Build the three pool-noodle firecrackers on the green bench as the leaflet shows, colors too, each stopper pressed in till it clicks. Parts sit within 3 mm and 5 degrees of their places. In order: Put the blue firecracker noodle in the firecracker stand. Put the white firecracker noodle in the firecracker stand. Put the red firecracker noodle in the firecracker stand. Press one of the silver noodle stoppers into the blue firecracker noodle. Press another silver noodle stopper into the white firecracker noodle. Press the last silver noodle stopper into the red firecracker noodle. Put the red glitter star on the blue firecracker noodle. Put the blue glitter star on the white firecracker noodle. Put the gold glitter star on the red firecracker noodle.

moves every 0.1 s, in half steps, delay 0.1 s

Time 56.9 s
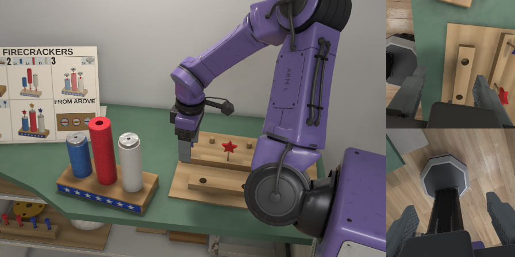C539 R643633389500600500593500464094e712586342 L505677445500600500526500597066e551563406

L637550492
L636552494500496500500
L636552494499496497500
L636552494499494497500e535514495
L637554497e526514499
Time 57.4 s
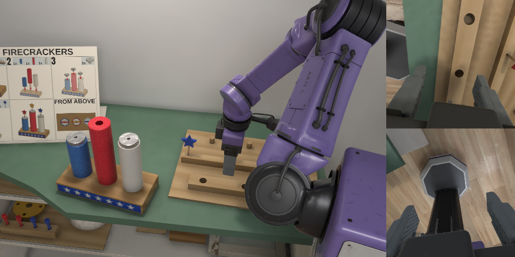C539 R643633389500600500593500464094e712586342 L533688444499600500523500597066e565566403

L637554497501496498500e519516506
L634556498501496498500e521522512
L627554498501496498500e521526516
L615552500501496498500e520530518
L590544503501496498500e515528518
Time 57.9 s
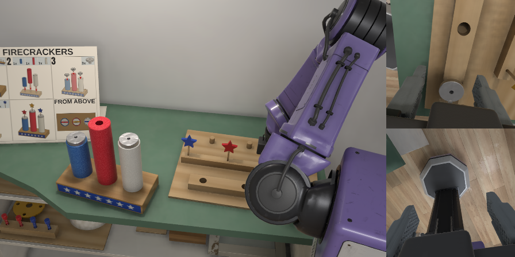C539 R643633389500600500593500464094e712586342 L559699443499600499519501598066e571570404

L565534502
L538522501
hold
hold
hold
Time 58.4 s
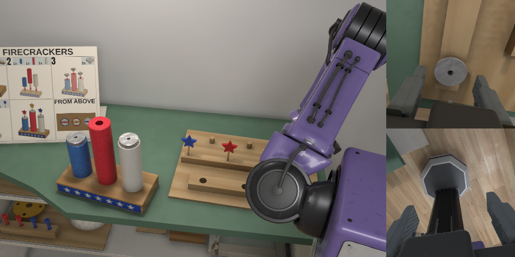C539 R643633389500600500593500464094e712586342 L572705443499600500518500598066e574575406

hold
L500514500
L500526500
L500536500
L500534500
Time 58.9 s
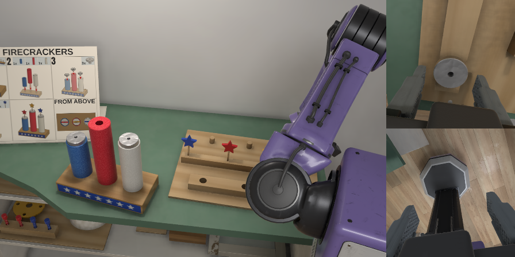C539 R643633389500600500593500464094e712586342 L573708443500600500518500598066e574576407

L499524502
hold
L498504499
hold
hold
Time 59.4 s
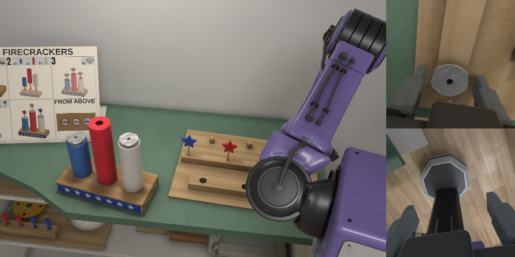C539 R643633389500600500593500464094e712586342 L572712443500600500518500598066e574579410

L500500500500500500460
L500500500500500500460
L500500500500500500460
L500500500500500500490
L500500500500500500490
L500500500500500500490
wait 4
L500478500
L500458500
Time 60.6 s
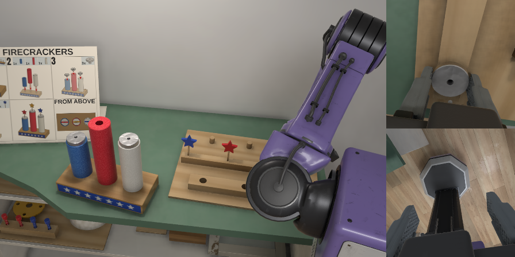C539 R643633389500600500593500464094e712586342 L572712443500600500518500598049e574579411

L495444502
L484440500
L457442503
L428442505500502500500
L399442508
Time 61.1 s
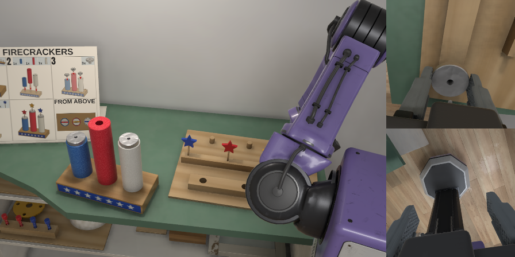C539 R643633389500600500593500464094e712586342 L570702443500600500518500598049e572572405

L382440509500504500500
L373440509500504500500
L372440508500504500500
L372440508499504502500
L372440508499504502500
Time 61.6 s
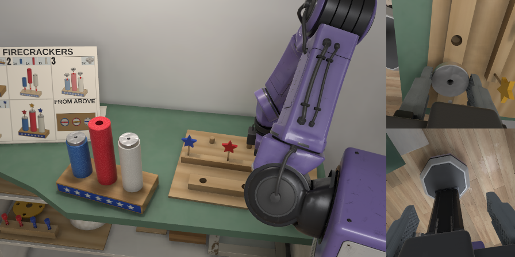C539 R643633389500600500593500464094e712586342 L550691445501600501520499598049e557563403

L369440509499504502500
L369438509499504502500
L368438511499504502500
L368440511499504502500
L368440511499504502500
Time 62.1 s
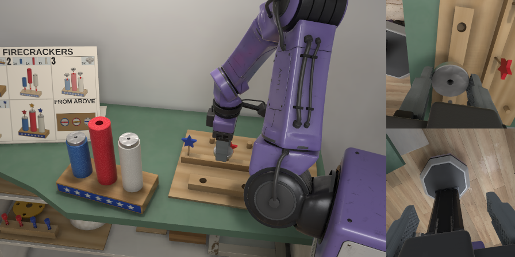C539 R643633389500600500593500464094e712586342 L522678447501600500523500597049e544558399

L366440510
L366440510499504502500
L367442508
L367444508499504502500e452506503
L367444508501504503500e457512510
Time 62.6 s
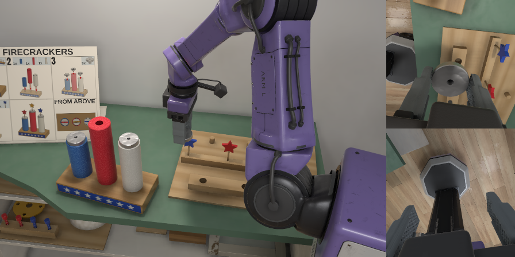C539 R643633389500600500593500464094e712586342 L496666449501600500525500597049e531556397

L367442508501504503500e464518519
L370440507501504503500e460520521
L370438507500504500500e449522517
L371440505500504500500
L376446504
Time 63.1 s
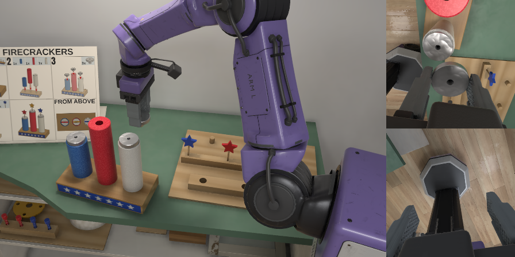C539 R643633389500600500593500464094e712586342 L469654451500600500528500596049e522559400

L388454503499504502500e446534518
L411464503e460532519
L436476503e471526516
L464486503e482516508
L483494502502500501500
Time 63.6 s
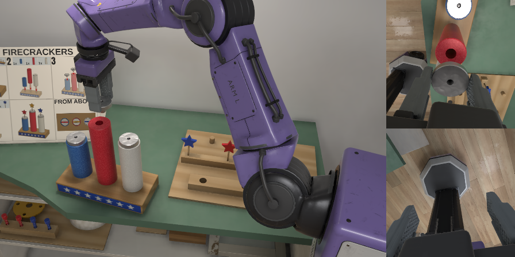C539 R643633389500600500593500464094e712586342 L448645452500600499530500595049e511565402

hold
hold
hold
L500500500
L500510500
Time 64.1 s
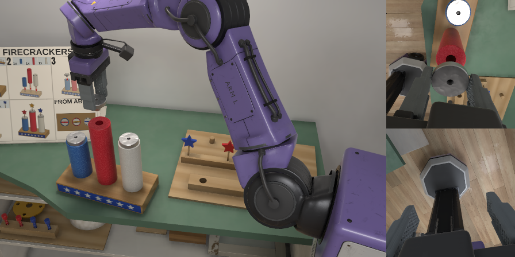C539 R643633389500600500593500464094e712586342 L446645452500600500530500595049e510566403

L500526500
L500544500
L500554500
L500554500
L500548500
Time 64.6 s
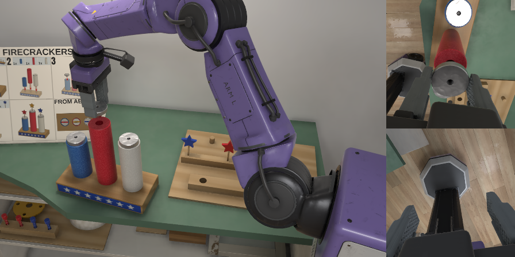C539 R643633389500600500593500464094e712586342 L446651452500600500530500595049e509568404

L500540500
L500536500
L501532498
L501528498
L500524500
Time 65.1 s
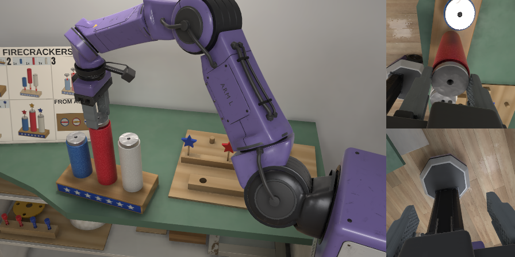C539 R643633389500600500593500464094e712586342 L446659452500600500530500595049e508570406

L500522500
L500524500
hold
hold
hold
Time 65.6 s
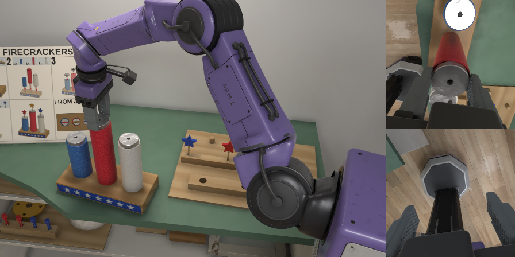C539 R644633388500600500593500464094e712586342 L446660452499600501530499595049e507571407

hold
L498512499
L498502499498500499517
L498500499
L499498502498500499500
hold
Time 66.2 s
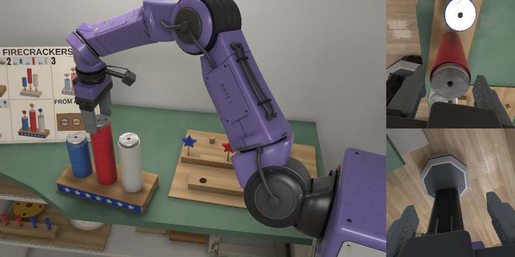C539 R643633389500600500593500464094e712586342 L446661452500600500530500595066e508571406

L504492497
L505482498
L512472502
L539470508500498500500
L573474513500496500464
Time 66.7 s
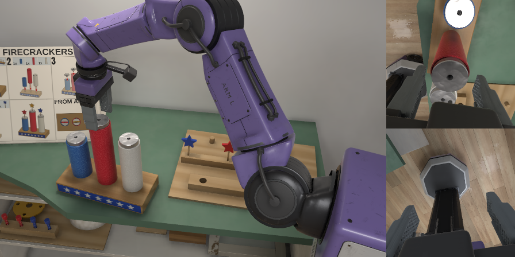C539 R643633389500600500593500464094e712586342 L447658453500600500530500595066e508570406

L607486521500496500500
L629502527500496500500
L636526531500494500500
L633548536
L630562539499494497500
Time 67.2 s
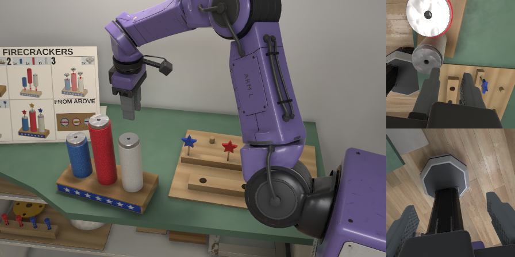C539 R644633389500600500593500464094e712586342 L469657457499600500527500596030e522564406

L628568538499494497500
L631564537501494498500e572516527
L634562534500494500500
L637558534500494500500
L637560534500494500500
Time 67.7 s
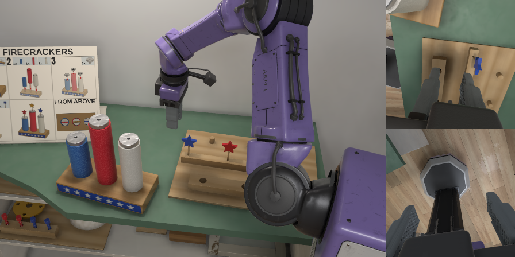C539 R643633389500600500593500464094e712586342 L495670465500600500523500597030e536566411

L634560534501494498500
L633562533501494498500
L623562530501494498500
L613560527
L588552522500496500500
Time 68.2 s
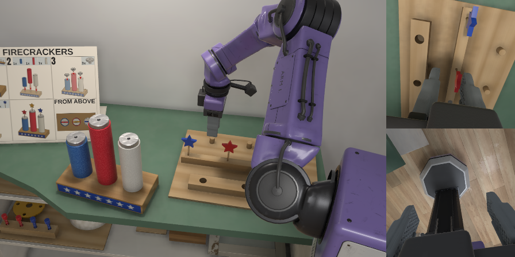C539 R643633389500600500593500464094e712586342 L522683472500600500519500598030e550572415

L565540516
L536526509
hold
hold
L500500500501500498500
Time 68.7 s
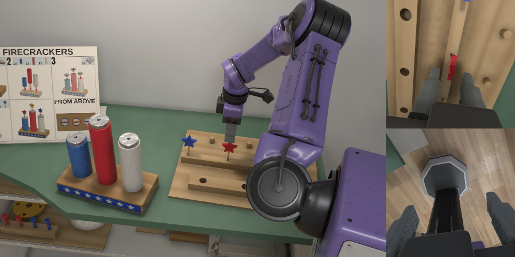C539 R643633389500600500593500464094e712586342 L532689474499600500518500598030e556577418

hold
hold
L500516500
L500534500
L500552500
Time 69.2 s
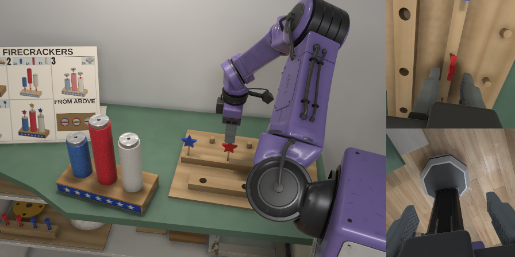C539 R643633389500600500593500464094e712586342 L532689474500600500518500598030e556577418

L502562501
L502556501
L500546500
L500526500
hold
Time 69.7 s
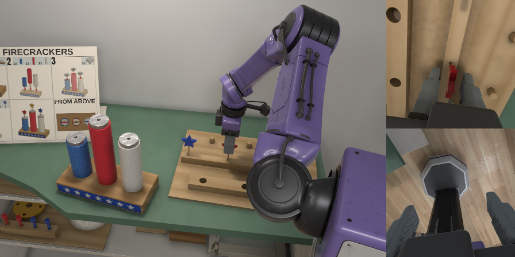C539 R643633389500600500593500464094e712586342 L532701474500600500517500598030e555583422

L501504498
L501502498500498500470
hold
L500500500
L500500500500500500500
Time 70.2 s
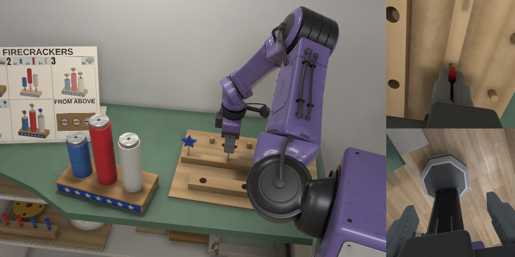C539 R643633389500600500593500464094e712586342 L532702474500600500517500599007e555584423

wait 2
L500478500
L500456500e510476483
L497438501e512466475
L492434498
L467434493500502500500
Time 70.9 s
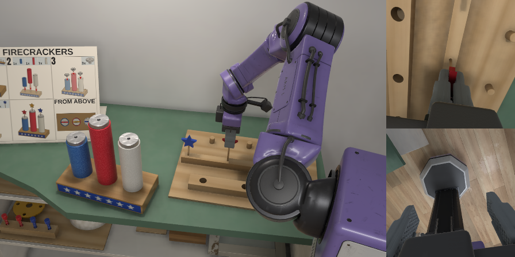C539 R643633389500600500593500464094e712586342 L532695474500600500517500599007e556581421

L441434487
L409434483500504500500
L387434480
L370438478498504499500
L364440481497504501500
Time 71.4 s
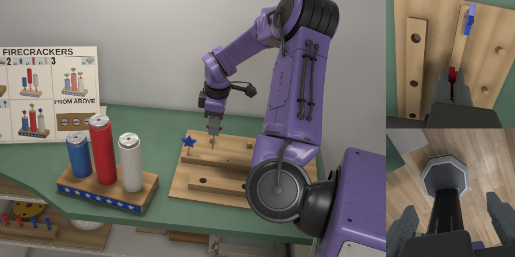C539 R643633389500600500593500464094e712586342 L518682472500600501519499598007e550573416

L360444483499506502500
L360446488499506502500
L358446491
L359446494500504500500e426504497
L360442497500504500500
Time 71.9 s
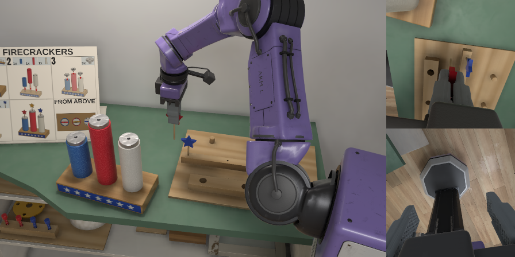C539 R643633389500600500593500464094e712586342 L490670469500600500522500597007e534569414

L363438499500506500500
L366434498
L366432493501506503500
L364434488
L364438481501506503500
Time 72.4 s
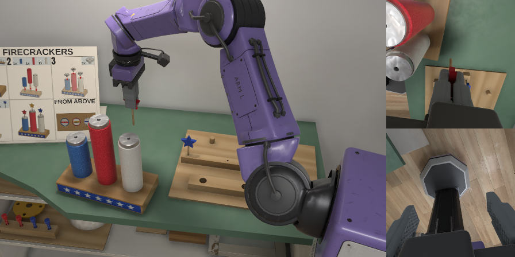C539 R643633389500600500593500464094e712586342 L462658469501600500526500597007e518572413

L363454471
L363472462500504500500
L373504456500504500500
L392530455
L424546464499504502500
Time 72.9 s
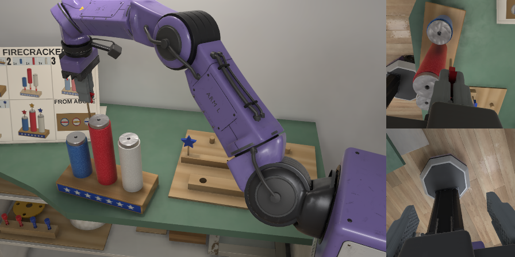C539 R643633389500600500593500464094e712586342 L435651463501600500529500596007e500580409

L455546475
L479532488
L494516494
hold
hold
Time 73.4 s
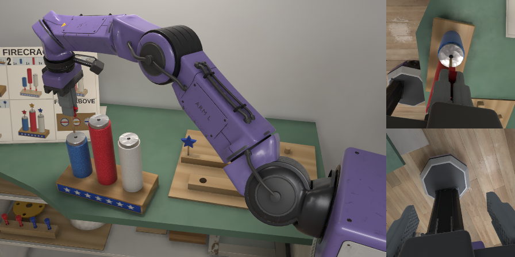C539 R643633389500600500593500464094e712586342 L428658458500600500530500595007e493586409

hold
L500508500503500499500
L501514498505500498500
L501520498
L501520498504500497500
L500524500
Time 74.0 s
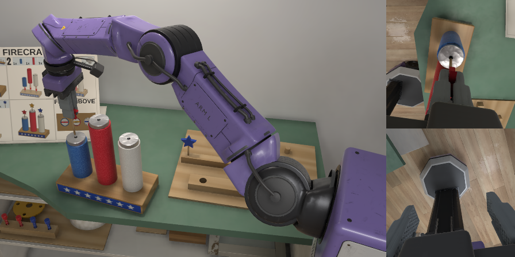C539 R643633389500600500593500464094e712586342 L428660458501600502530498595007e493586408

L500528500
L500530500
L500530500
L501526498
L500520500
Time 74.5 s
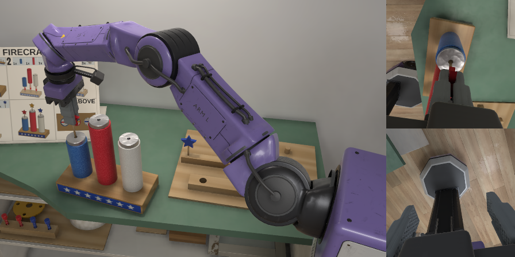C539 R643633389500600500593500464094e712586342 L427665458501600502530497595007e492588409

hold
L500506500
hold
hold
hold
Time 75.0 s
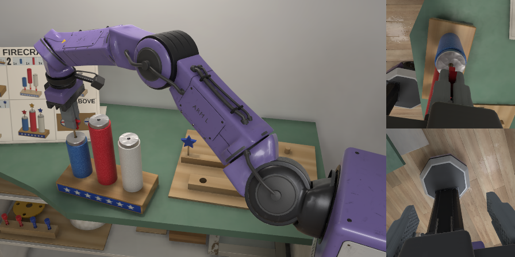C539 R643633389500600500593500464094e712586342 L428668458501600502530497595007e491589409

L500500500500500500523
hold
hold
hold
L501496498
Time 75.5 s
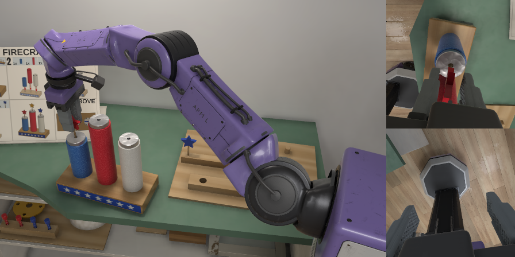C539 R643633389500600500593500464094e712586342 L427668458501600502530497595030e491589409

L501478498
L500458500
L502442501
L507436504
L526440515
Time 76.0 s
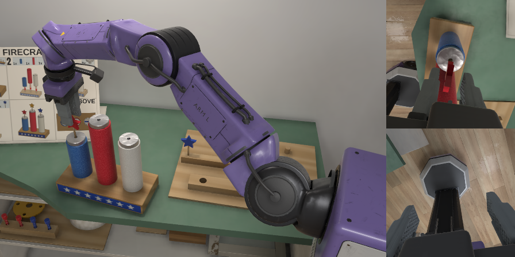C539 R643633389500600500593500464094e712586342 L428662458501600503530497595030e492587408

L551448528500498500500
L580458545497496501500
L603470558497494501500e572462527
L619492562497494501500
L626518557498494499500
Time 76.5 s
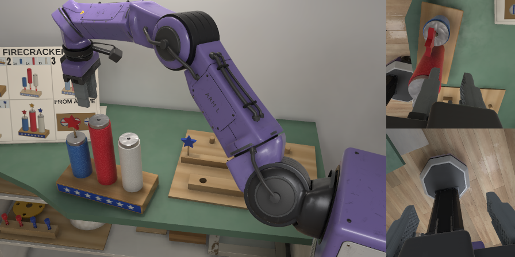C539 R643633389500600500593500464094e712586342 L440653466501600502528498596030e500580410

L626544546500494500500
L624562533500494500500
L621574522500494500500
L621578518498494499500
L620580515498494499500
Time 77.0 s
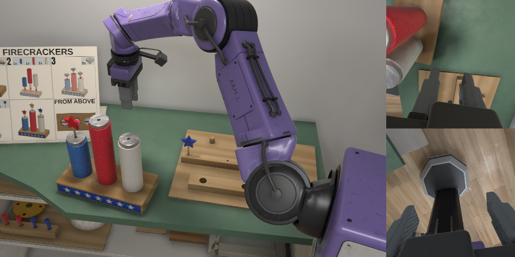C539 R643633389500600500593500464094e712586342 L465663474500600501524499597030e516575415

L620580515498494499500
L620580515500494500500
L619580517500494500500
L612576517500494500500
L599570516e557528525
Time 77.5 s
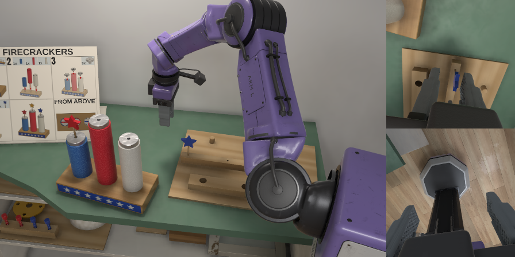C539 R643633389500600500593500464094e712586342 L489679477500600501520499598030e529577420

L577558514500496500500
L554544510
L532528504
hold
hold
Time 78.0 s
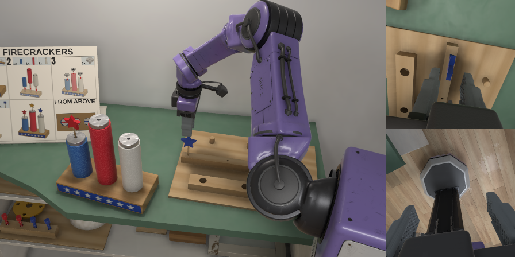C539 R643633389500600500593500464094e712586342 L502689480500600500518500598030e538581424

hold
hold
L500516500
L500532500
L500552500
L499562502
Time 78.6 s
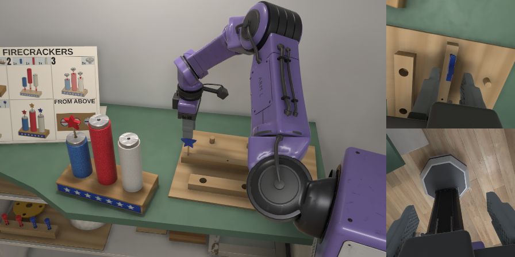C539 R643633389500600500593500464094e712586342 L503691479500600500518500598030e538583425

L500558500
L500546500
L498526499500500500500
hold
hold
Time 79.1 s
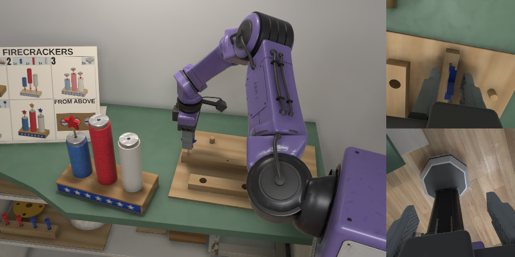C539 R643633389500600500593500464094e712586342 L503701480500600500518500598030e536589428

L500502500500500500470
hold
L500500500
hold
hold
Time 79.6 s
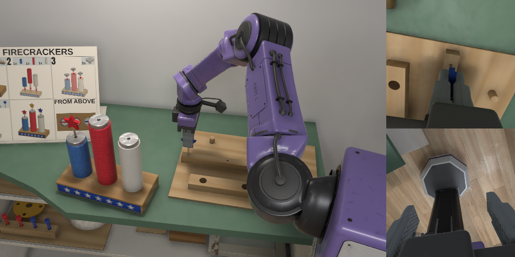C539 R643633389500600500593500464094e712586342 L503702480500600500518500598007e536589428

hold
L500480500
L500456500
L501430498
L496410495500502500500
L481396485500504500500
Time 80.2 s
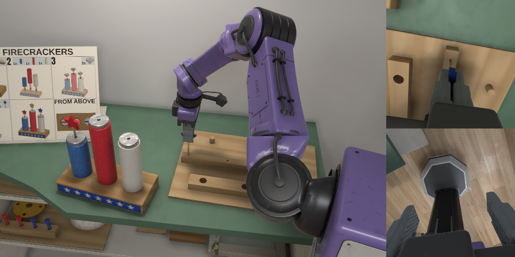C539 R643633389500600500593500464094e712586342 L503697480500600500518500598007e537586426

L464388470500506500500
L445388455498506499500
L435392445498506499500e484436447
L427394438498508499500
L425396437
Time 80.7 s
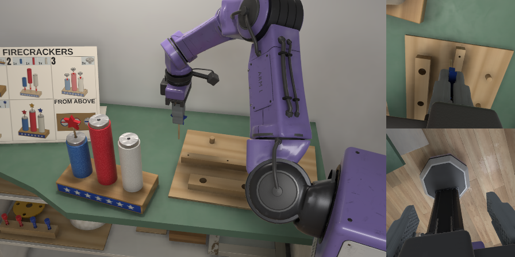C539 R643633389500600500593500464094e712586342 L494673473500600501522499598007e535572417

L426394436497508501500
L429396435497508501500
L425402430497508501500
L420416425500508500500
L417442423500506500500
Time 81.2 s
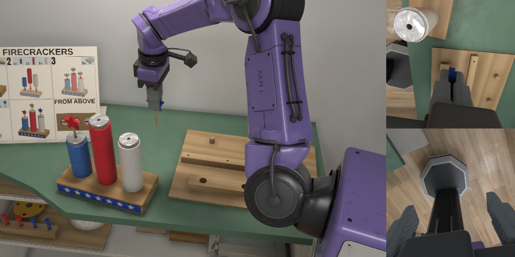C539 R643633389500600500593500464094e712586342 L479652460500600500527500596007e531561405

L420470425500506500500e474488474
L433494439e484500496
L451508456497504501500e491506504
L473508475e494506506
L486506488
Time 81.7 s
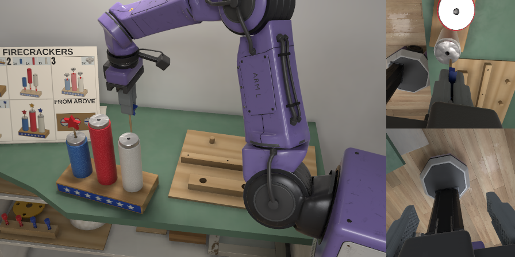C539 R643633389500600500593500464094e712586342 L466648447501600500530500595007e526559400

hold
hold
hold
hold
L501506503499500502500
L503512504498500503500
